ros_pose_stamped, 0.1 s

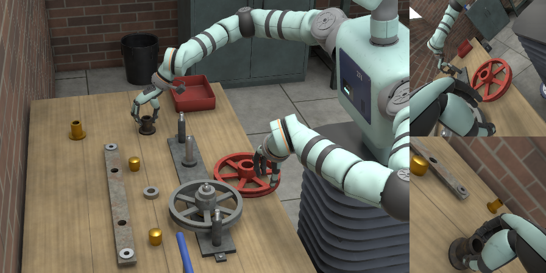R 605 -320 36, -1 2 -100, 100 1 -1, 23, tips 13 21 104, 18 57 105, 4 56 105. L 374 141 122, 0 0 -100, -19 98 0, 39, tips 13 -14 104, 18 -65 105, 3 -64 105. Base. Camera 760 1247 970, -18 -83 -53, -98 21 0
right_pose: {position: {x: 0.6050, y: -0.3204, z: 0.0358}, orientation: {x: -0.705, y: -0.709, z: -0.005, w: 0.012}}
right_gripper: {position: 0.0233}
right_thumb: {thumb_x: 0.0128, thumb_y: 0.0206, thumb_z: 0.1042}
right_index: {index_x: 0.0184, index_y: 0.0574, index_z: 0.1055}
right_middle: {middle_x: 0.0038, middle_y: 0.0556, middle_z: 0.1051}
left_pose: {position: {x: 0.3742, y: 0.1406, z: 0.1223}, orientation: {x: 0.095, y: -0.996, z: -0.001, w: 0.000}}
left_gripper: {position: 0.0386}
left_thumb: {thumb_x: 0.0126, thumb_y: -0.0135, thumb_z: 0.1040}
left_index: {index_x: 0.0178, index_y: -0.0649, index_z: 0.1050}
left_middle: {middle_x: 0.0033, middle_y: -0.0645, middle_z: 0.1053}
base: {forward: 0.0000, left: 0.0000, turn_left: 0.000}

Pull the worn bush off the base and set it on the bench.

right_pose: {position: {x: 0.6050, y: -0.3204, z: 0.0352}, orientation: {x: -0.702, y: -0.712, z: -0.005, w: 0.012}}
right_gripper: {position: 0.0096}
right_thumb: {thumb_x: 0.0128, thumb_y: 0.0196, thumb_z: 0.1042}
right_index: {index_x: 0.0184, index_y: 0.0564, index_z: 0.1055}
right_middle: {middle_x: 0.0038, middle_y: 0.0545, middle_z: 0.1051}
left_pose: {position: {x: 0.3741, y: 0.1405, z: 0.1224}, orientation: {x: 0.095, y: -0.996, z: 0.000, w: 0.000}}
left_gripper: {position: 0.0388}
left_thumb: {thumb_x: 0.0125, thumb_y: -0.0134, thumb_z: 0.1040}
left_index: {index_x: 0.0179, index_y: -0.0649, index_z: 0.1050}
base: {forward: 0.0001, left: 0.0001, turn_left: 0.000}
